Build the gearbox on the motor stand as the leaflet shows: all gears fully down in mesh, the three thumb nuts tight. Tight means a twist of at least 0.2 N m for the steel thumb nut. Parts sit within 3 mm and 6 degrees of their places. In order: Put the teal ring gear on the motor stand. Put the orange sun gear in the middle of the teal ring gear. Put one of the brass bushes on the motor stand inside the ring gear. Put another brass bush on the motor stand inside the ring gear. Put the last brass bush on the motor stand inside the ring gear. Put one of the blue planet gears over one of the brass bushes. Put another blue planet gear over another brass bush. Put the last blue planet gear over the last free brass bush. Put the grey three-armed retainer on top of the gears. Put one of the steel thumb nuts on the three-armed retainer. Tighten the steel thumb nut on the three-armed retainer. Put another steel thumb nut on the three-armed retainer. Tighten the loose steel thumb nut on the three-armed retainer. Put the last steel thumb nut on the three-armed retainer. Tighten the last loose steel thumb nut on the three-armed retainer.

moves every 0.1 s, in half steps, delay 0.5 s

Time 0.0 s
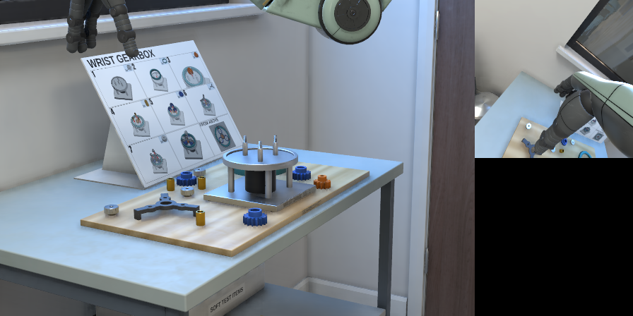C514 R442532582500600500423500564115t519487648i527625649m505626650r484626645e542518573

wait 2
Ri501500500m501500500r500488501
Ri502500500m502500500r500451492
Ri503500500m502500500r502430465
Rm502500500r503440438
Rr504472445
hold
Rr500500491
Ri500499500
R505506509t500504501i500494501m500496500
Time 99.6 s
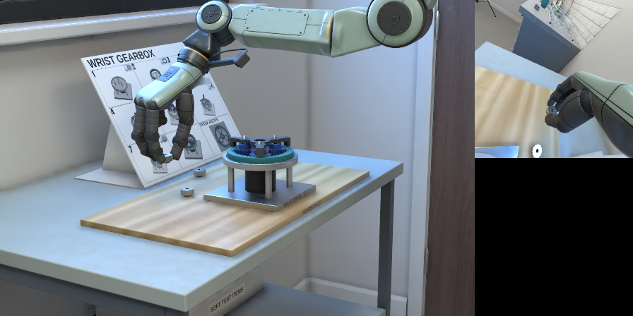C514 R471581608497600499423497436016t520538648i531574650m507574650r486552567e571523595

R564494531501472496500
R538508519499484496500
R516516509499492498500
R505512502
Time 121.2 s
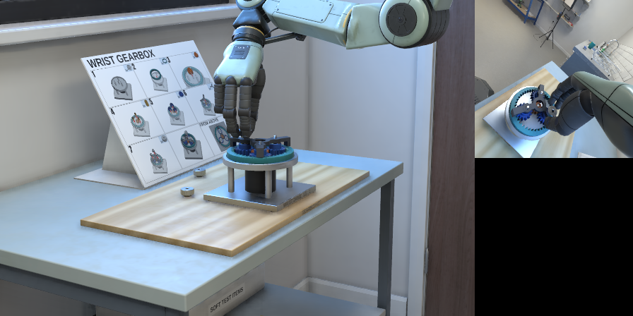C514 R502576623499600498464498407029t519532648i530580650m508580650r487548580e576524601

R500500500500524500500t500503500i500501500
R502500499501554502500t501504499i500499499m500496498
R502500499503582501500t502513496i499494498m499491497r500500497
R503500497500588500500t503519494i499489497m499490496r500500496
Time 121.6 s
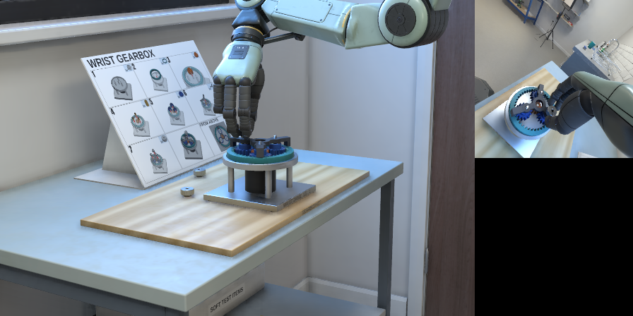C514 R502576623500600498463498407021t519536648i530577650m508576650r487548580e576524601

R503500497501586502500t503521493i498488497m499489496
R501500497503580501500t503522492m500489495r500500496
R501500497503574501500t504521493
R499500498501570502500t504520493i499491497m500490496r500500497
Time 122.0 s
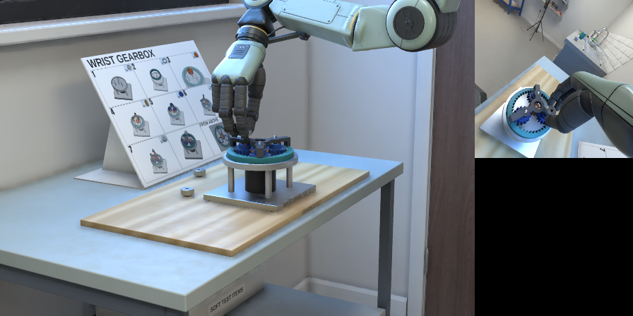C514 R502576623500600499437499422019t519537648i531576650m508574650r487548580e586527595

R499500498501564502500t504519494r500501497
R499500498503558501500t503518494i499492497m499491496r500501497
R499500496503556501500r500501497
R499500496503554501500t503517495m499492497r500501497
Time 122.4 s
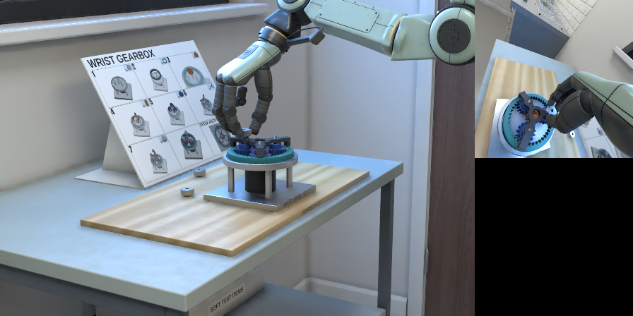C514 R502576623500600499403500475016t519538648i530574650m508573649r487548574e599530583

R499500498502552499500t503518495
R497500499500552500500t504518494r500501498
R497500499500554500500
R497500499502556499500
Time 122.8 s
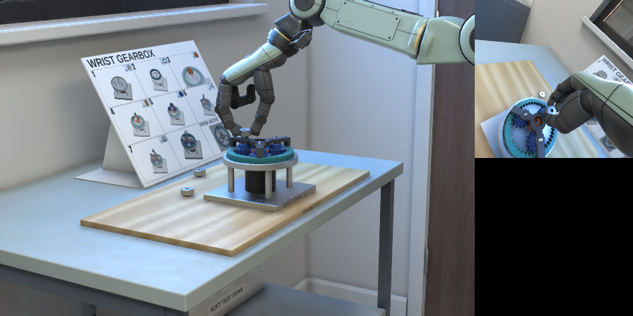C514 R502576623499600500402499522016t519538648i531574649m508573649r487549571e607530577

R497500499502558499500
R497500499502558499500
R496500499502562499500
R496500499500568500500
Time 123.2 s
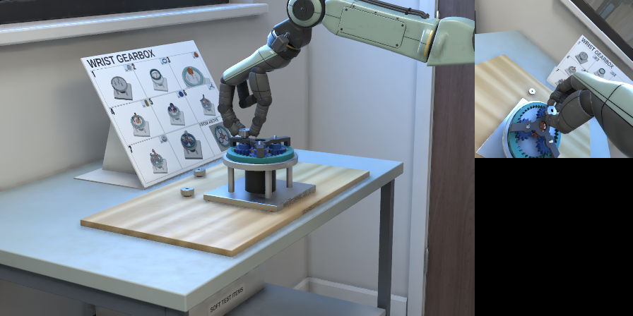C514 R502576623499600500419499558016t519538648i531574649m508573650r486550568e609530577

R496500499500576500500
R494500500499582498500
R494500502501578497500
R496500501501566497500
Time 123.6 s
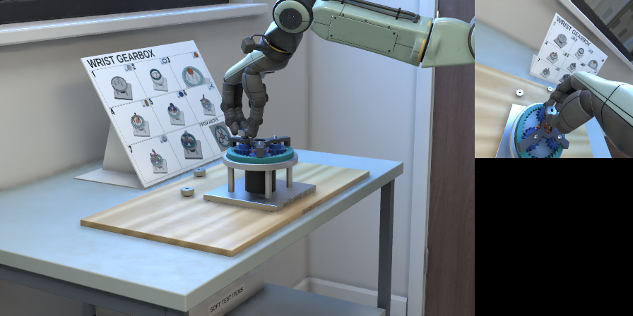C514 R502576622499600502452498587016t519538648i531574649m508573650r486551567e603530579

R496498501499546498500
R496498501499520498500t504519494i498492498m500491496r500501500
hold
hold
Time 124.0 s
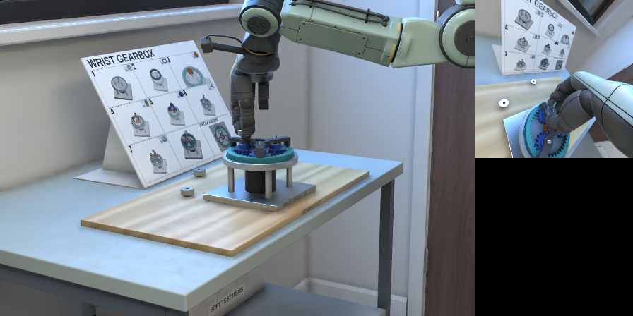C514 R502576622500600502508498600016t519538648i531574649m508573650r486551567e587529581

Rt502510497i500496498m500495498
R496500501500496500500t499500500i501500500m499500500r500499500
R496500501500488500500t500499500m500501500
R498500501500474500500i500501500
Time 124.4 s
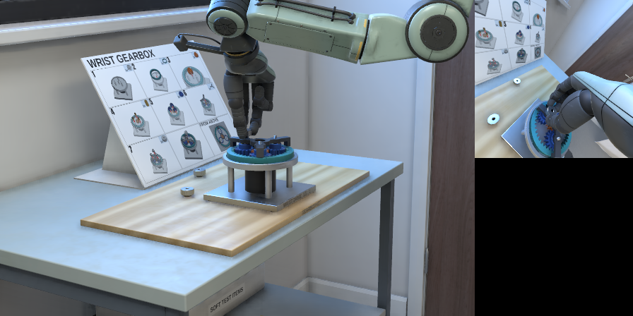C514 R502576622501600502534498594016t518538648i530574649m508573650r486551567e580527581

R500500500497448499500t501500500m500501500
R500500500497424499500t500499500i499502500m500501500
R503500501500418500500t500497500i500503500m500503500
R504500501501422502500m500503499
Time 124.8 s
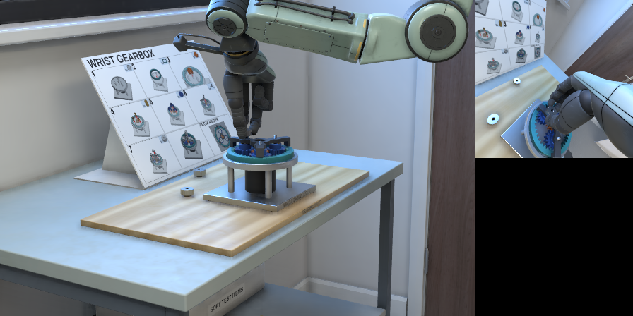C514 R502576622501600502532497595018t518537648i531575649m507573650r486551567e581528581

R502500499501430502500i500501500
R500500500499434503500i500501500m500503500r500499505
R500502500499438503500t501499500i500501500r500499506
R503502501501442502500i500502501m501502501r500499506
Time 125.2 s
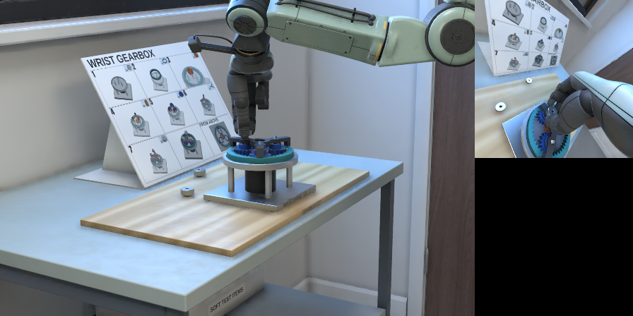C514 R502576622501600501488499599022t519535648i530576649m507576650r486551567e595530580

R503500501500444500500m501501500r500499507
R502500499498446501500r500499506
R500500500498448501500
R501502502498448501500t500500501r500500502
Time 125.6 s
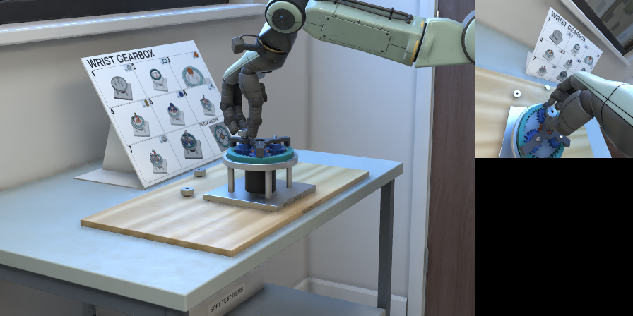C514 R502575622500600501440499580027t518533648i531578649m507579649r487550570e607530578

R501500502498448501500
R501500502500446500500
R501500502500444500500
R501500502498440501500
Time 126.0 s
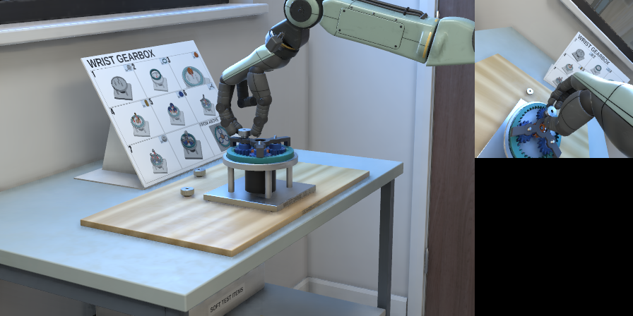C514 R502576622500600501412499548029t519532648i531580650m508580650r487548578e609530577

R500500500497436499500
R499500503499430498500
R499502503499424498500
R501502502497418499500
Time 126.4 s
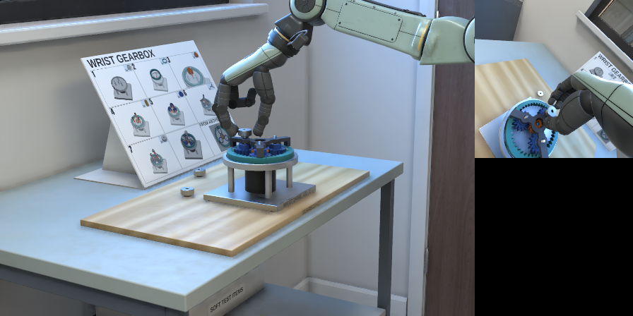C514 R502576623499600501400499508029t519532649i531580650m508580650r487548579e604530579

R501500502497410499500
R498498501499416498500
R498498501499430496500
R500500500499454496500
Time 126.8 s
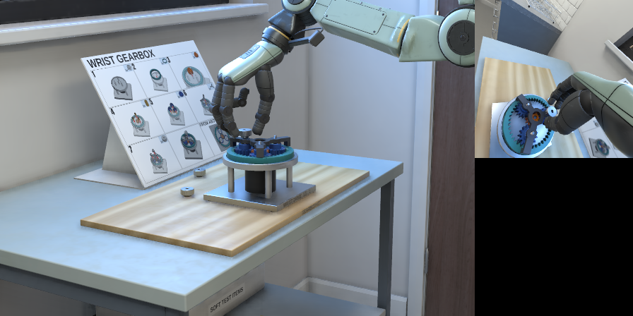C514 R502576623499600500409499459029t519532649i531580650m508580650r487548580e593529588

R500500500499480498500
hold
hold
hold
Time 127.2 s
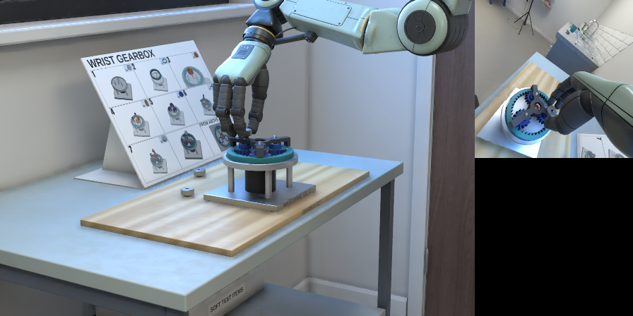C514 R502576623498600499451498413029t519532649i531580650m508580650r487548580e578525600

R502500499t500505500i500495500m500497501
Rt500506500i500494500m500495501
Rt500506500i500493500m500495500
R500500500499504498500t500501499i500498499m500498499
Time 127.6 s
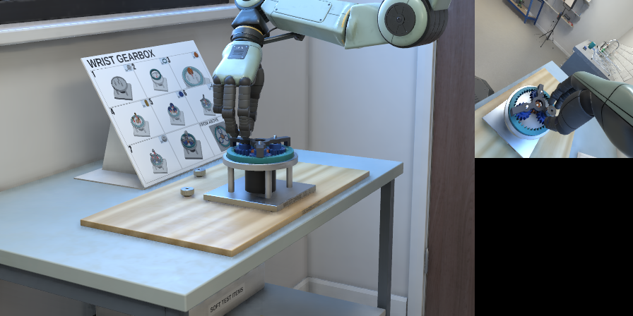C514 R502576623499600498464498407029t519532649i531580650m508580650r487548580e576523602

R500500500499512498500t501508497i499495498m500496498r500500499
R500500500500524500500t502515495i499493497m499493497r500500496
R502500499503554501500t503521494i498490497m499491496
R502500499503580501500t503524492i498488496m499490495r500500496
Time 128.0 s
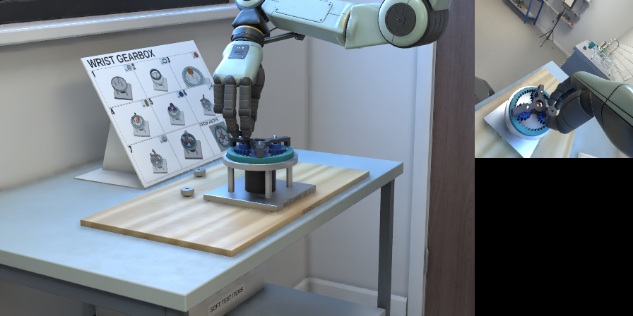C514 R502576623500600498464498407021t519537649i531576650m508577651r487548580e576524602

R501498497501588502500m500491496r500500497
R501500497501586502500t502521493m500491497r500500497
R499500498503580501500t502520493i498489497r500501497
R499500498503574501500m500492497r500501497
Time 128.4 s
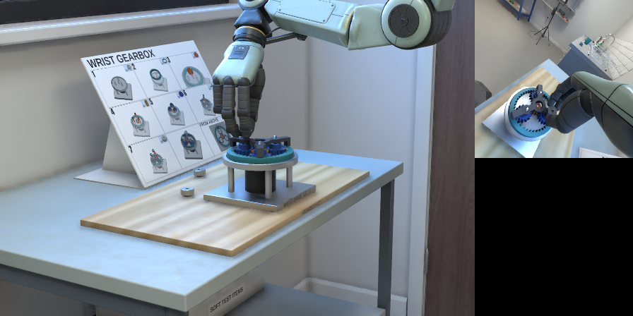C514 R502576623500600498450499413017t519538648i531574650m508575649r487549577e582526598

R499500498503568501500t503519494i498490497r500501497
R500500500501564502500t503518494r500501497
R500500500501558502500t502517495i499491497m500493497
R499500498502554499500t502516495r500501498
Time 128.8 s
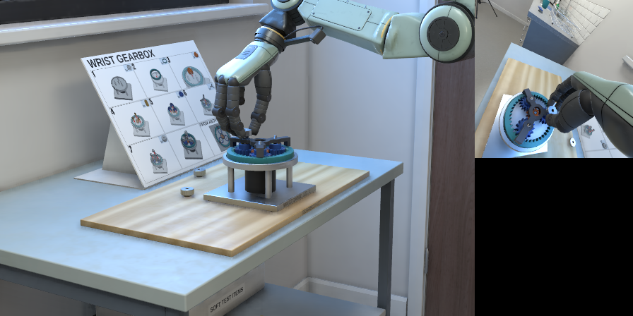C514 R502576623500600499408499461016t519539648i531574650m508575649r487549573e597530585

R499500498502554499500m500494498r500502498
R500500500502554499500i498492497
R500500500502552499500
R497500499500552500500t502515495
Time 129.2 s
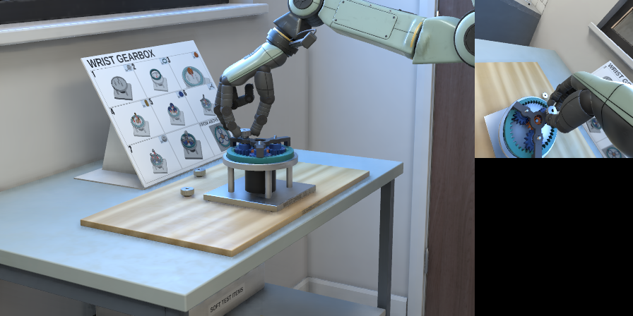C514 R502576623499600499401499512016t519539648i531574650m508575649r487550569e606530578

R498500501501554502500
R498500501502556499500
R498500501502558499500t503518494i498491497m499493497
R498500501500564500500
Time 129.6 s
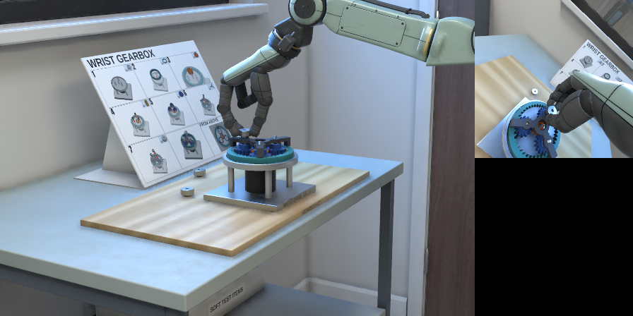C514 R502576622500600501414499550016t519539648i531574650m508575650r487552567e609530577

R498500501500570500500t503519494
R498500501499576498500i498490497
R499500503499582498500t502520494m500493497
R499500503499578498500
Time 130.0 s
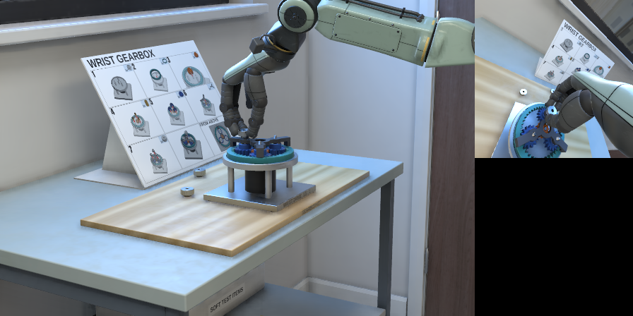C514 R502576622500600502442498581017t519538648i531574649m508575649r487552567e606530579

R499500503499566498500
R501500502499544496500
R501500502499520496500
Rt503519494i499491497m500494498
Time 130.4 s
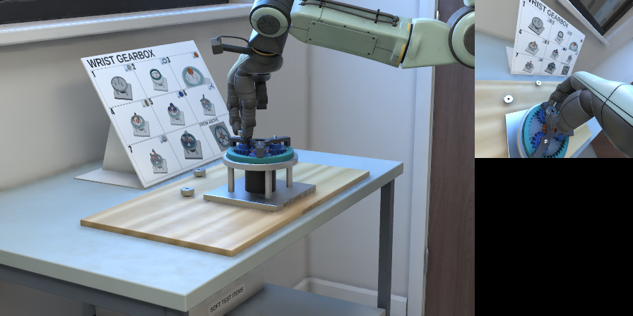C514 R502576622500600502493498600016t519539648i530574650m507574649r487552567e591529580

hold
hold
R501500502498498501500t502509498i499496499m500497499
R501500502498496501500t499500500i499500500m500500499
